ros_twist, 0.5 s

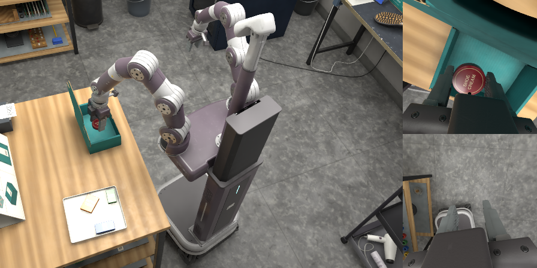R 509 -262 937, 17 0 -98, 0 -100 0, 44. L 346 384 926, -1 15 -99, 100 4 0, 54. Base. Camera -656 839 2400, 39 -44 -81, -61 -78 13

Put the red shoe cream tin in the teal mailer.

right_twist: {linear: {x: 0.000, y: 0.000, z: 0.000}, angular: {x: 0.00, y: 0.00, z: 0.00}}
right_gripper: {position: 0.044}
left_twist: {linear: {x: 0.157, y: -0.047, z: -0.091}, angular: {x: 0.00, y: 0.00, z: -0.43}}
left_gripper: {position: 0.051}
cmd_vel: {linear: {x: 0.000, y: 0.000}, angular: {z: 0.000}}
